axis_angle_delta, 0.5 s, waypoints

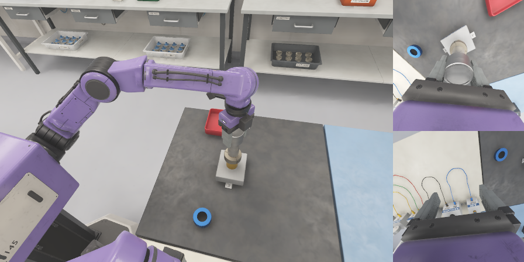R 585 -29 308, 0 0 -100, 0 100 0, 94. L 599 416 198, 0 0 -100, 55 84 0, 53. Base. Camera 668 -23 756, -26 59 -76, 94 33 -7

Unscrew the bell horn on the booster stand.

right position: 0.1 0.1 -0.1; rotation: -0.62 0.78 -0.01 0.1
left position: 0.2 0.2 0.1; rotation: 0.00 0.00 1.00 79.3; gripper: 4.3
